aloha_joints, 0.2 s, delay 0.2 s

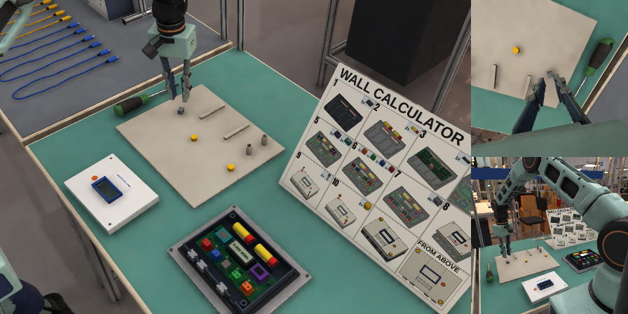R joints -14 54 8 72 -7 54 -11, 612 194 77, 0 0 -100, -56 83 0, 23. Torso joints 424. Base. Camera 140 -582 790, 44 52 -73, 76 -65 0
[-0.245, 0.939, 0.131, 1.264, -0.130, 0.946, -0.191, 0.17, 0.424, 0.000, 0.000, 0.000]

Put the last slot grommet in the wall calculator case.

[-0.247, 0.955, 0.130, 1.266, -0.131, 0.926, -0.188, 0.17, 0.424, 0.000, 0.000, 0.000]
